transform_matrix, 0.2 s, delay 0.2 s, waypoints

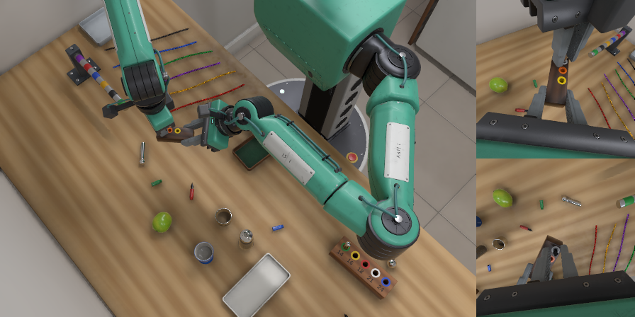R 560 -34 1022, -1 -1 -100, -16 -99 1, 18. L 518 17 1000, 53 -55 -64, -71 -70 1, 31. Camera 755 493 2051, -25 -30 -92, -76 65 -1
right matrix: 0.987 -0.157 -0.011 0.560 -0.157 -0.988 -0.005 -0.034 -0.010 0.007 -1.000 1.022; gripper: 0.018
left matrix: 0.458 -0.710 0.535 0.518 -0.454 -0.704 -0.546 0.017 0.764 0.007 -0.645 1.000; gripper: 0.031

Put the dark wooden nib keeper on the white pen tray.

right matrix: 0.737 0.676 -0.013 0.560 0.676 -0.737 -0.004 -0.033 -0.013 -0.006 -1.000 1.023
left matrix: 0.457 -0.710 0.535 0.517 -0.454 -0.704 -0.547 0.017 0.765 0.007 -0.644 0.999; gripper: 0.000
